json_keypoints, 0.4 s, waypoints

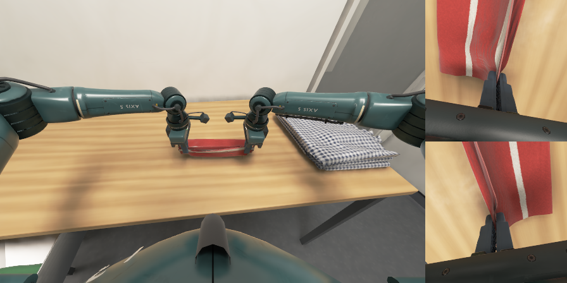R 502 -129 879, 7 4 -100, 100 -3 7, 4. L 503 104 878, 5 -4 -100, -100 4 -6, 3. Base. Head 0 43. Camera 112 0 1284, 73 0 -68, 0 -100 0
{"right": {"points": [493.5, -134.8, 998.3, 490.5, -129.1, 877.9, 514.1, -129.8, 879.6]}, "left": {"points": [496.8, 108.3, 997.4, 491.7, 103.9, 877.0, 514.8, 103.1, 878.3]}, "base": [0.0, 0.0, 0.000], "head": [0.001, 0.752]}

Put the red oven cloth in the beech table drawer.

{"right": {"points": [497.2, -134.2, 1011.6, 493.1, -128.9, 891.2, 518.4, -129.7, 892.9]}, "left": {"points": [500.7, 107.2, 1010.8, 495.5, 103.1, 890.5, 518.7, 102.3, 891.7]}, "base": [-0.1, 0.0, 0.000]}
